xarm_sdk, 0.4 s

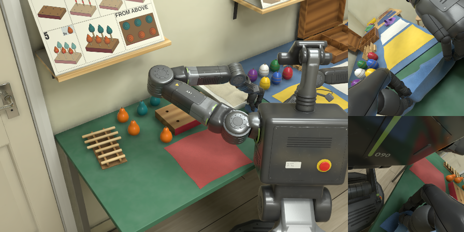R 261 -19 47, 0 0 -100, -59 81 0, 0, tips 16 40 124, 21 53 126, 5 52 126, -13 47 122, -29 50 110. L 386 103 53, -4 -3 -100, -56 83 0, 0, tips 15 -41 124, 23 -51 126, 7 -49 125, -12 -47 121, -28 -49 110. Base. Camera -971 414 1083, 78 2 -62, 2 -100 0
right.set_servo_cartesian([261.2, -18.6, 46.7, -179.8, -0.2, -143.6])
right.set_gripper_position(0)
right.move_thumb(15.8, 40.2, 124.1)
right.move_index(21.2, 52.6, 126.3)
right.move_middle(4.8, 51.7, 126.0)
right.move_ring(-12.8, 47.2, 121.9)
right.move_little(-28.8, 50.1, 109.7)
left.set_servo_cartesian([385.6, 103.1, 53.0, -179.8, -3.1, -146.3])
left.set_gripper_position(0)
left.move_thumb(15.3, -41.3, 124.3)
left.move_index(22.6, -51.0, 125.9)
left.move_middle(6.6, -49.4, 125.5)
left.move_ring(-12.4, -47.0, 121.1)
left.move_little(-27.8, -48.6, 109.5)
base.move(0.0, 0.0, 0.0)

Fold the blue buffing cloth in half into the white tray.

right.set_servo_cartesian([250.1, -4.9, 32.3, -179.8, 0.0, -143.7])
right.move_thumb(21.0, 77.5, 102.6)
right.move_index(18.7, 28.3, 114.7)
right.move_middle(4.9, 41.1, 119.9)
right.move_ring(-12.7, 47.6, 121.7)
right.move_little(-27.7, 49.0, 109.6)
left.set_servo_cartesian([375.0, 120.1, 34.8, -179.7, -5.0, -148.0])
left.move_thumb(20.3, -79.7, 102.3)
left.move_index(18.6, -26.5, 113.7)
left.move_middle(4.8, -37.7, 119.2)
left.move_ring(-12.4, -47.4, 121.1)
left.move_little(-27.7, -48.5, 109.5)
base.move(0.1, -0.1, 0.0)
